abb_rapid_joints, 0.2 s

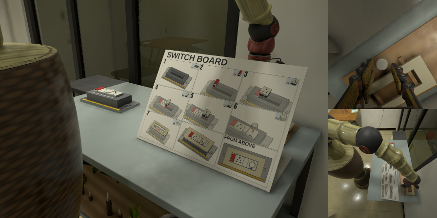R joints 33 59 25 54 0 42 -167, 643 -397 60, 0 1 -100, 72 69 0, 38. Torso joints 372. Base. Camera -180 -470 399, 84 39 -37, 42 -91 0
MoveAbsJ [33.0,58.6,25.3,54.1,0.4,42.1,-167.3], vmax, fine, tool0;
g_MoveTo 37.7;
Set_torso [371.8];
Set_base [0.0,0.0,0.0];

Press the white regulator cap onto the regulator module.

MoveAbsJ [32.9,58.7,25.3,54.1,0.0,41.8,-166.8], vmax, fine, tool0;
Set_base [0.0,-0.1,0.0];
